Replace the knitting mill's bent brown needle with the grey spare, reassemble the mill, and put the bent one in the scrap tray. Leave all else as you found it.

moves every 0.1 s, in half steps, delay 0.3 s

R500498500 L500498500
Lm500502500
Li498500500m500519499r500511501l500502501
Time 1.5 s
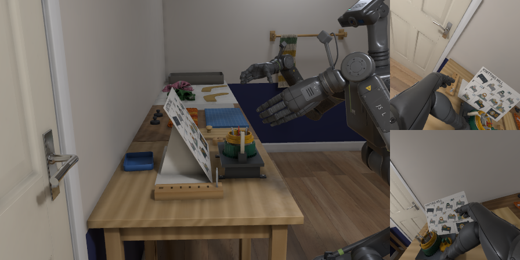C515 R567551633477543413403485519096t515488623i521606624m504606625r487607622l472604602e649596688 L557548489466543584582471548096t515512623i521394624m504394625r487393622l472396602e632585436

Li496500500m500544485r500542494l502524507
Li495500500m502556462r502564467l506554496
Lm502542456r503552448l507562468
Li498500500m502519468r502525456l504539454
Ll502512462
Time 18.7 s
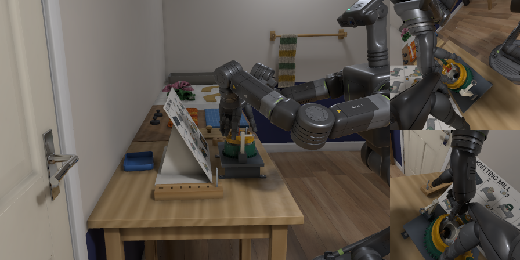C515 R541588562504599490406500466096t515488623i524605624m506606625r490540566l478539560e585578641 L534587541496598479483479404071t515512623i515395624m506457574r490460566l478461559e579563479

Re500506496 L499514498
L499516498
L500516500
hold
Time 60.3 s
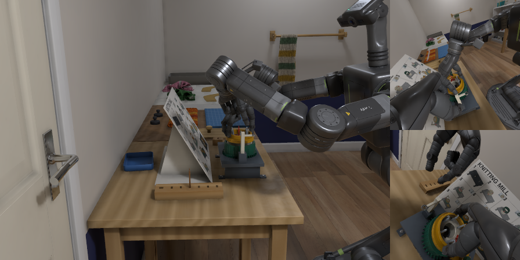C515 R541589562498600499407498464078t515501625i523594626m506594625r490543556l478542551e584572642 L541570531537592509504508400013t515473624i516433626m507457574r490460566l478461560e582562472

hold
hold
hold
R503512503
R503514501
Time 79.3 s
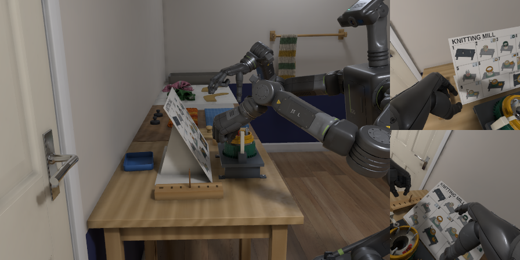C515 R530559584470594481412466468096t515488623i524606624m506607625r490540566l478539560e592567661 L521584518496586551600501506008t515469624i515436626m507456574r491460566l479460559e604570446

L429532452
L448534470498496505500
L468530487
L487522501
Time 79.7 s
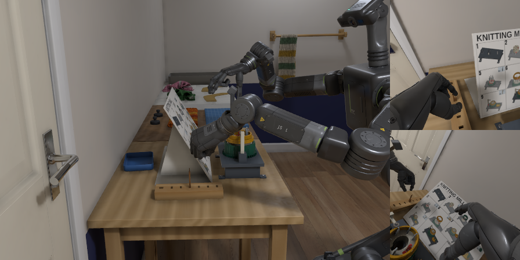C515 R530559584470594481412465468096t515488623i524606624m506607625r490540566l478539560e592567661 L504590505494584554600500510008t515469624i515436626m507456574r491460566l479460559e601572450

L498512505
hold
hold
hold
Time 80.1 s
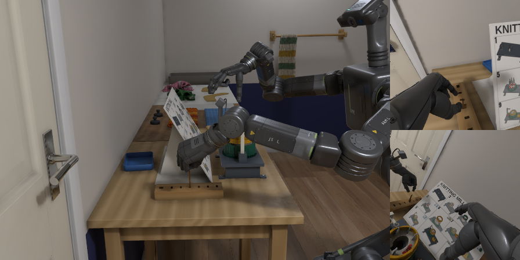C515 R530559584470594481412466468096t515488623i524606624m506607625r490540566l478539560e592567661 L496597500492584553599502511008t515469624i515436626m507456574r491460566l479460559e598574453

hold
hold
L502496504
hold
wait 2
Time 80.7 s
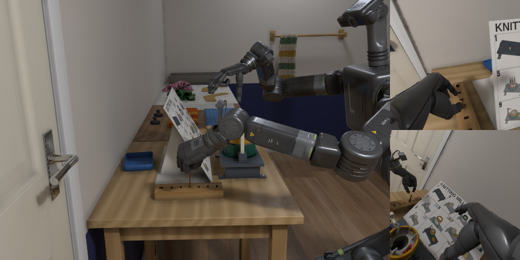C515 R530559584470594481412466468096t515488623i524606624m506607625r490540566l478539560e592567661 L496597501492584553599503512008t515469624i515436626m507456574r491460566l479460559e598575453

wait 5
L502504504
L502512506501500502500e502502499
L504522509
L503528512503500501500
L504528514
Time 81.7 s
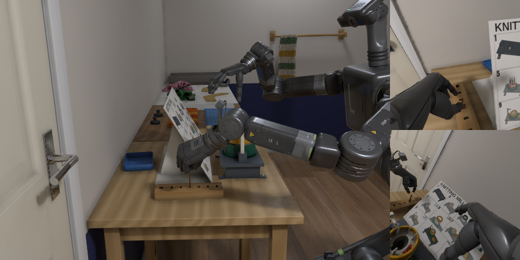C515 R530559584470594481412465468096t515488623i524606624m506607625r490540566l478539560e592567661 L496598501492584553599503512008t515469624i515436626m507456574r491460566l479460559e598575453

L501520513
L501510508
L501504506
hold
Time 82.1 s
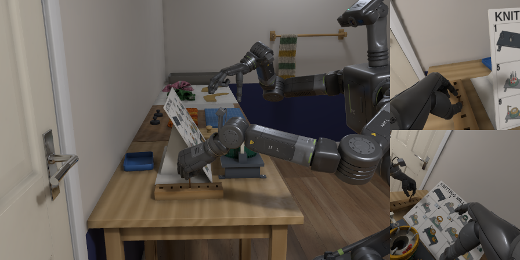C515 R530559584470594481412466468096t515488623i524606624m506607625r490540566l478539560e592567661 L496604503491584554599503512008t515469624i515436626m507456574r491460566l479460559e599577454

hold
L503498501
hold
hold
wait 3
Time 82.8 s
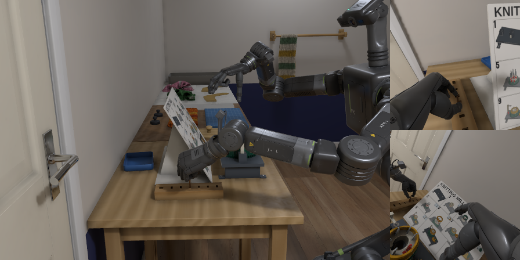C515 R530559584470594481412466468096t515488623i524606624m506607625r490540566l478539560e592567661 L496605504491584554599503512008t515469624i515436626m507456574r491460566l479460559e598578454

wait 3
Lt500496500i500505500
Lt500495500i501506500
Li501506500
Lt500495500i501506500
Lt500496500i500506500
Lt500496500i500506500
Lt500495500i501505499
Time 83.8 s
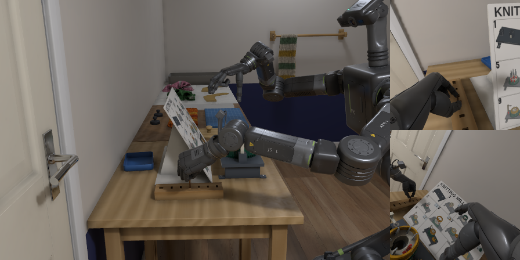C515 R530559584470594481412466468096t515488623i524606624m506607625r490540566l478539560e592567661 L496605504491584554599503512001t515465624i516442626m507456574r491460566l479460559e599578454

Lt501497499i501505498r500500499
Lt501492497i501508497m500500498r499500498l500500499
Lt502486495i502510496m500500497r500500497l501500497
Lt502485494i502508496m500500497r500500497
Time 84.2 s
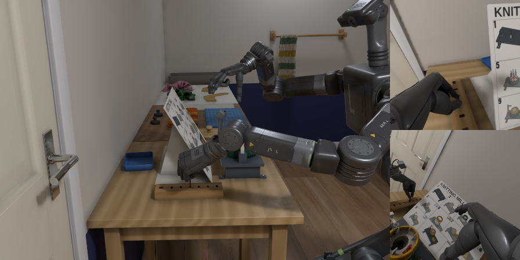C515 R530559584470594481412465468096t515488623i524606624m506607625r490540566l478539560e592567661 L496605504491584554599503512000t515463625i516447626m507456574r491460566l479460559e598578454

Lt501486495i501507497m500500497r500500497
L501494502m500500497r500500497l500500498
L501490502
L503486501t502486496m500500497r500500497l500500498
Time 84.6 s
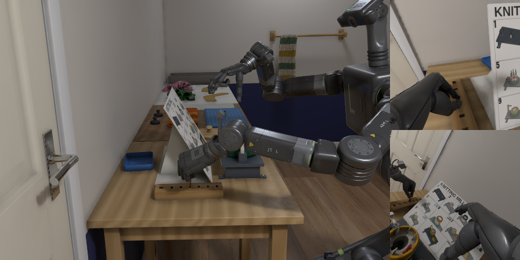C515 R530559584470594481412466468096t515488623i524606624m506607625r490540566l478539560e592567661 L496605504491584554599503512000t515464625i518450625m507456571r490460563l479460557e598578454

L503486501
L503488501i501506497m500500497r500500497l500499498
L503490501
Lm500500497r500499498l500499498
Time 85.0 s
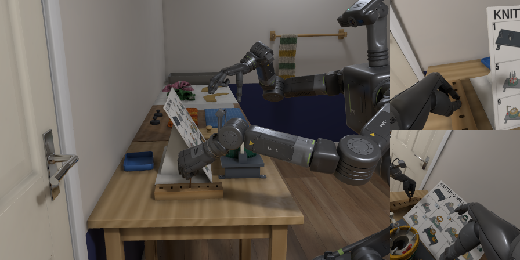C515 R530559584470594481412466468096t515488623i524606624m506607625r490540566l478539560e592567661 L496604504491584554599503512000t514464625i517450625m507456568r490460560l479460554e598577454

hold
hold
Lt503486495m500499499r499499499l500499499
hold
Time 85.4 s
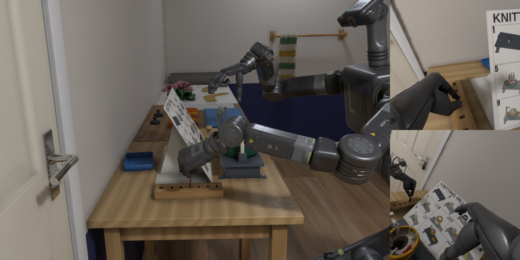C515 R530559584470594481412466468096t515488623i524606624m506607625r490540566l478539560e592567661 L496603504491584554599503512000t515464625i517450625m507456565r490459558l478459552e598577454

hold
Lm500499499r500499499
hold
hold
hold
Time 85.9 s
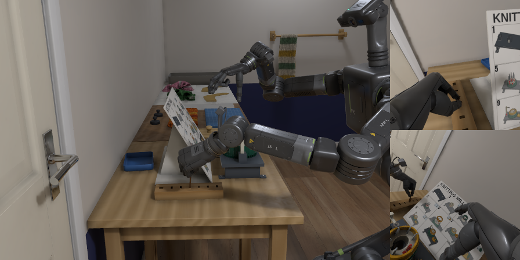C515 R530559584470594481412466468096t515488623i524606624m506607625r490540566l478539560e592567661 L496603504491584554599503512000t515464625i517450625m507455563r490458556l478458551e598577454

hold
hold
hold
hold
hold
hold
hold
hold
hold
hold
Lt503485495i501505498r500499500
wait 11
L501496502
L501486502
L503474501
L504454498498500501500
L503440492495502504500
L508434479487508510500
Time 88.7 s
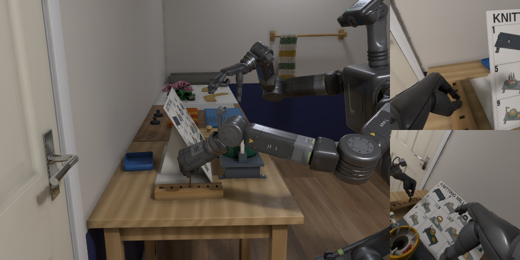C515 R530559584470594481412466468096t515488623i524606624m506607625r490540566l478539560e592567661 L496602504491584554599503512000t515464625i517450625m507455562r490457556l478458551e598577454

L513434464478514514500
L515434454472518516500
L514436452470518517500
L514438452470520517500
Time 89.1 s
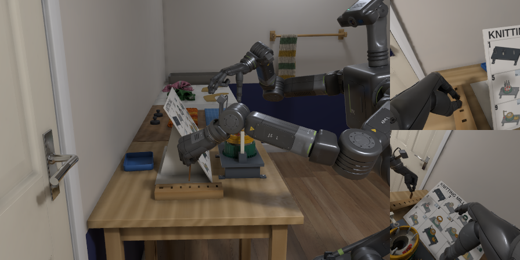C515 R530559584470594481412466468096t515488623i524606624m506607625r490540566l478539560e592567661 L496592502490585551599506509000t515464625i517450625m507455562r490457556l478458551e598573453

L514438452470520515500e512464482
L516436452470520515500
L516436452469520513500
L516436452469520513500
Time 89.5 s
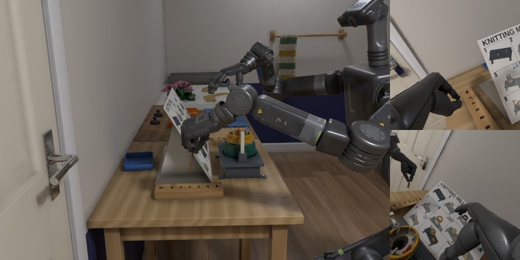C515 R530559584470594481412465468096t515488623i524606624m506607625r490540566l478539560e592567661 L499580492485593535598518494000t515464625i517450625m507455562r490457556l478458551e600567449

L514438452468520512500
L514440452467520510500
L514438452467522510500
L517438454466522508500
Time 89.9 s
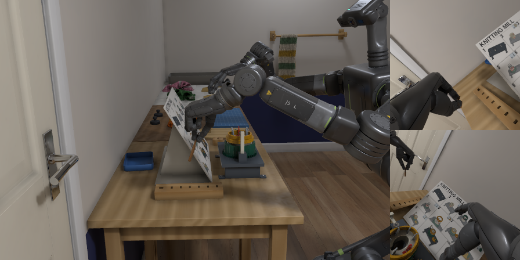C515 R530559584470594481412466468096t515488623i524606624m506607625r490540566l478539560e592567661 L502568481479596516594524476000t515464625i517450625m507455562r490457556l478458551e602560446

L517438454466520506500
L515440454466520506500
L514440452466520506500
L514440452467520503500
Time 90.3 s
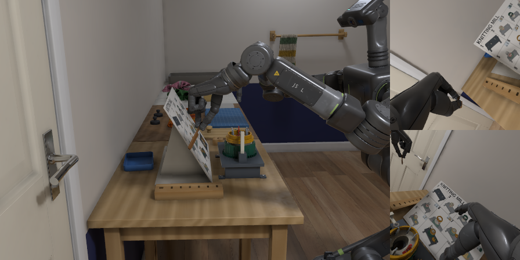C515 R530559584470594481412466468096t515488623i524606624m506607625r490540566l478539560e592567661 L504556470474596498587523457000t515464625i517450625m507455562r490457556l478458551e602554445

L515440454466518502500
L513446460468516501500
L512454467472514501500
L509466476481510502500
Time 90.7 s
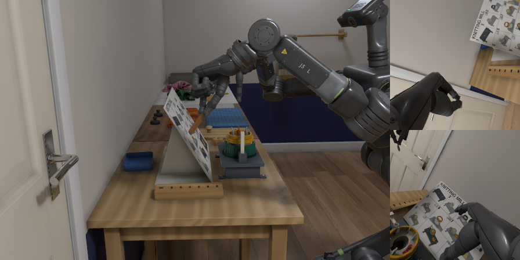C515 R530559584470594481412466468096t515488623i524606624m506607625r490540566l478539560e592567661 L506544459469593479579513441000t515464625i517450625m507455562r490457556l478458551e601547447

L507478486487506501500
L506490493
L504494498
L503496501500500500500
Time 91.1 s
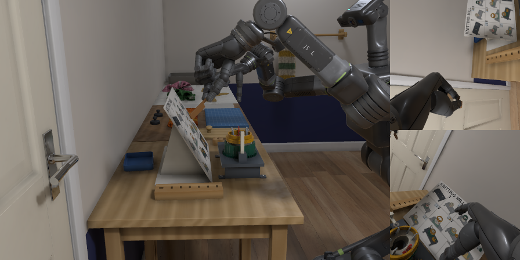C515 R530559584470594481412465468096t515488623i524606624m506607625r490540566l478539560e592567661 L508535451465587466573502431000t515464625i517450625m507455562r490457556l478458551e600540449

hold
hold
hold
B499502498
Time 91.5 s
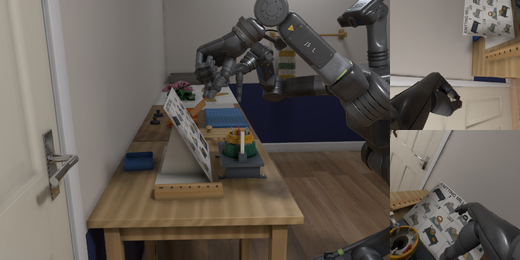C515 R530559584470594481412466468096t515488623i524606624m506607625r490540566l478539560e592567661 L509534450465586464572500431000t515464625i517450625m507455562r490457556l478458551e600539449

B498505494
B496510488
B494515483
B493521478
B491525474
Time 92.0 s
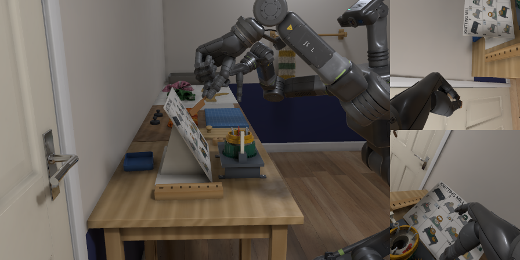C515 R530559584470594481412466469096t515488623i524606624m506607625r490540566l478539560e593567661 L508534451465586464571500430000t515464625i517450625m507455562r490457556l478458551e600539449

B490530468
B488534463
B487538458
B486542454
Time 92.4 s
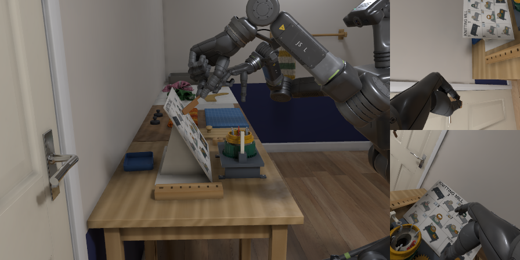C515 R534559584469594483410465474096t515488623i524606624m506607625r490540566l478539560e601567657 L504534452463586466567500426000t515464625i517450625m507455562r490457556l478458551e595539445

B485546450
B484549446
B483553443
B481557438
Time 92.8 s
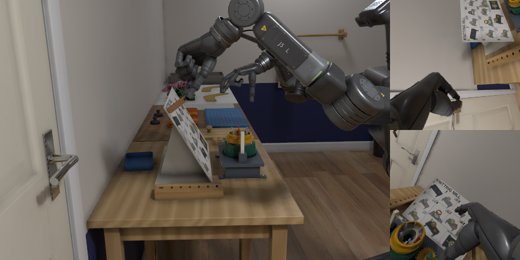C515 R542559585467594487407465485096t515488623i524606624m506607625r490540566l478539560e618567649 L496534458459586471557500418000t515464625i517449625m507455562r490457556l478458551e586539439

B481559436
B480562433
B480565430
B479566428
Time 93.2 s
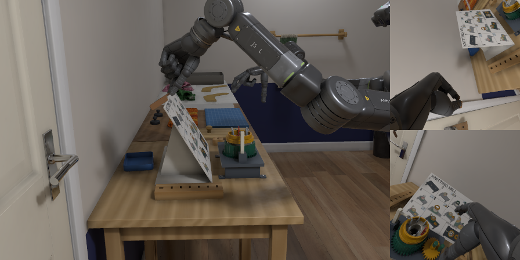C515 R553559583466594492406465501096t515488623i524606624m506607625r490540566l478539560e638567634 L486534466455586478543500410000t515464625i517449625m507455562r490457556l478458551e572539432

B479568426
B479568426
B479570425
B478572422
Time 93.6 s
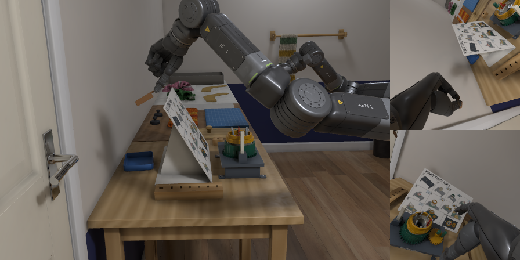C515 R566559579465594500408465520096t515488623i524606624m506607625r490540566l478539560e660567611 L476534478451586488523500403000t515463625i517449625m507455562r490457556l478458551e553539428

B478571423
B478572422
B478572423
B478572423
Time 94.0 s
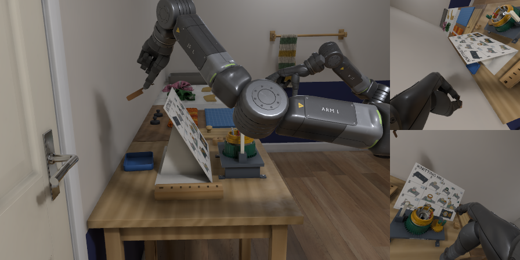C515 R578559572465594507415465540096t515488623i524606624m506607625r490540566l478539560e677567582 L469534493450587499501500400000t515463625i517449625m507455562r490457556l478458551e532539427

B479570424
B479567426
B479567427
B480564431
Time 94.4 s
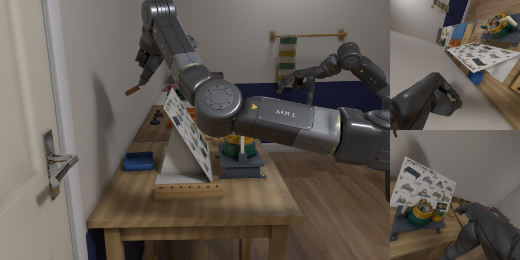C515 R589559561468594515427465559096t515488623i524606624m506607625r490540566l478539560e688567549 L464534510451587511478500402000t515463625i517449625m507455562r490457556l478458551e511539431

B480563432
B481559435
B482556439
B483554442
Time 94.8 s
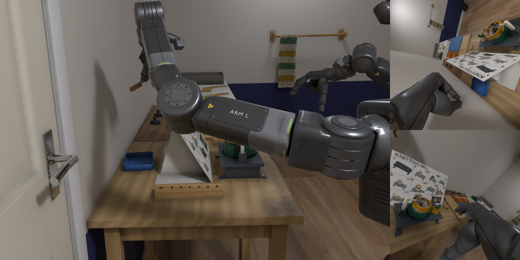C515 R597559550472594522441465573096t515488623i524606624m506607625r490540566l478539560e691567517 L464534527454586521458500409000t515463625i517449625m507455562r490457556l478458551e493539440

B484550446
B484546450
B486542454
B487539458
